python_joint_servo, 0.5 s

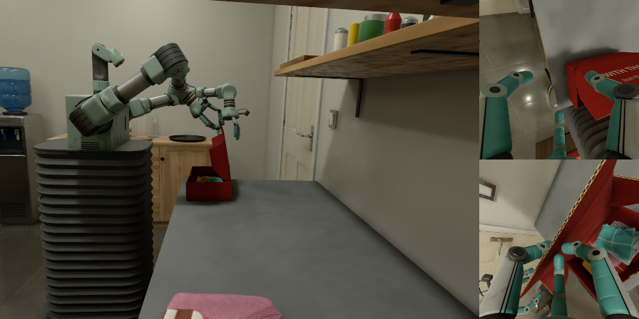R joints 128 11 -105 118 -137 98 81, 515 4 300, 75 -3 -66, -66 2 -75, 14, tips 0 -19 148, 12 7 145, -11 6 145. L joints 109 41 -100 75 -97 100 -68, 589 240 225, 7 -28 -96, 33 -90 28, 92, tips 0 54 147, 47 -27 147, -47 -27 147. Torso joints 306. Base. Camera 470 -1425 443, 10 98 -20, 99 -9 4
right.servo_j([2.226, 0.186, -1.835, 2.052, -2.396, 1.715, 1.418])
right.gripper.move(0.014)
right.move_thumb(0.000, -0.019, 0.148)
right.move_index(0.012, 0.007, 0.145)
right.move_middle(-0.011, 0.006, 0.145)
left.servo_j([1.900, 0.711, -1.752, 1.309, -1.686, 1.749, -1.179])
left.gripper.move(0.092)
left.move_thumb(0.000, 0.054, 0.147)
left.move_index(0.047, -0.027, 0.147)
left.move_middle(-0.047, -0.027, 0.147)
torso.move(0.306)
base.move(0.000, 0.000, 0.000)

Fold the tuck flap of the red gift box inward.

right.servo_j([2.195, 0.214, -1.772, 1.833, -2.154, 1.677, 1.154])
right.move_thumb(0.000, -0.020, 0.147)
left.gripper.move(0.093)
left.move_thumb(0.000, 0.055, 0.147)
